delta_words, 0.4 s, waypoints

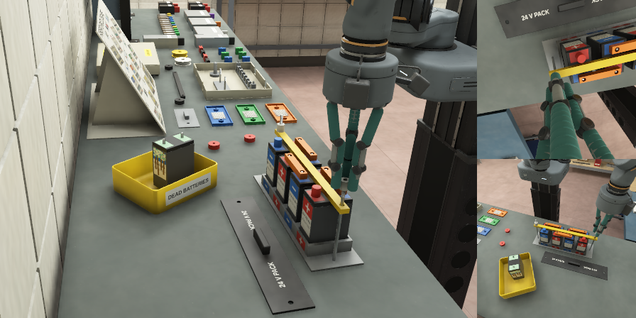R 183 401 747, 0 100 0, -71 0 71, 14. Camera 561, 2 45 90, 100 -4 0

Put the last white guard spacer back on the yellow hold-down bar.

R down 19 away 1 close 5
